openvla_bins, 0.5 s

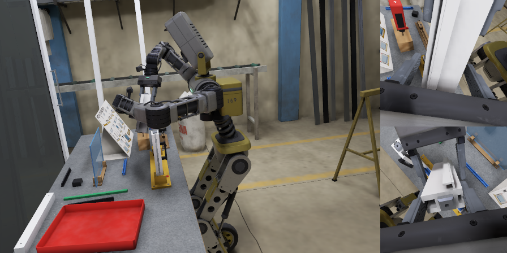R -214 -133 1573, -12 98 -16, -92 -5 39, 56. L -222 -61 1561, 37 20 91, 92 5 -39, 78. Base. Camera 1436, -8 -95 -31

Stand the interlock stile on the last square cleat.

128 128 128 128 128 128 107 115 122 92 125 125 129 182 128 128 128
